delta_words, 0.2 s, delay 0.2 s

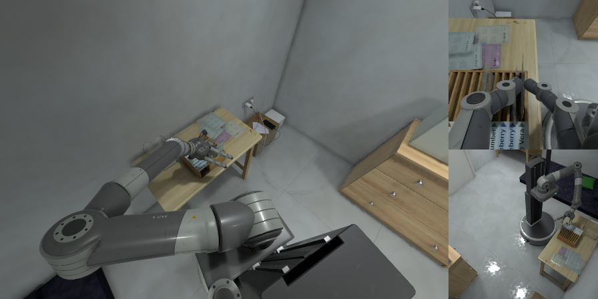R -58 739 531, 54 67 51, 67 2 -75, 0, tips 0 -12 177, 30 117 163, 0 11 180, -30 118 163. Base. Head -28 55. Camera 931, 0 82 57, 100 0 0

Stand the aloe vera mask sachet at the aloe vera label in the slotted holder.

R left 1 down 8 near 1 tipaway 0 close 1t500505498m500492497r500501499 B500500500 E500500
